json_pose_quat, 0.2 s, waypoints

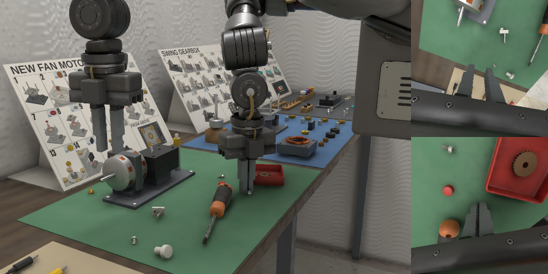R 360 -26 12, 0 0 -100, -67 -74 0, 3. L 509 220 150, 0 0 -100, -99 -13 0, 19. Base. Camera 57 739 345, 45 -85 -26, -89 -46 -1
{"right": {"position": [0.360, -0.026, 0.012], "rotation": [0.001, 0.933, -0.361, 0.001], "gripper": 0.003}, "left": {"position": [0.509, 0.220, 0.150], "rotation": [0.001, -0.752, 0.659, 0.001], "gripper": 0.019}, "base": [0.000, 0.000, 0.000]}

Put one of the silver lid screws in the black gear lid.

{"right": {"position": [0.395, -0.023, 0.065], "rotation": [-0.084, 0.892, -0.444, -0.019], "gripper": 0.000}, "left": {"position": [0.505, 0.180, 0.163], "rotation": [-0.042, -0.736, 0.673, -0.062]}}
